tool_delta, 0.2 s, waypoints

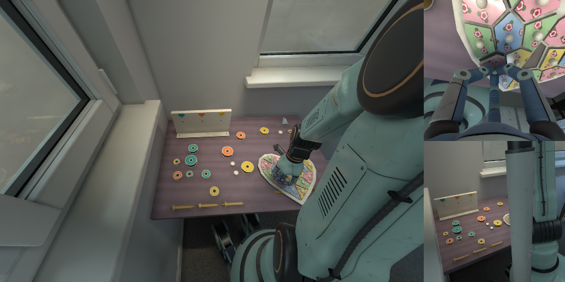R 306 589 241, 6 99 -15, 98 -8 -17, 7, tips 0 -10 145, 10 6 146, -11 6 147. Base. Camera 632, 0 79 61, 100 0 0

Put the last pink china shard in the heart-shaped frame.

R500499505500500503493t500504498i493497496m507498497
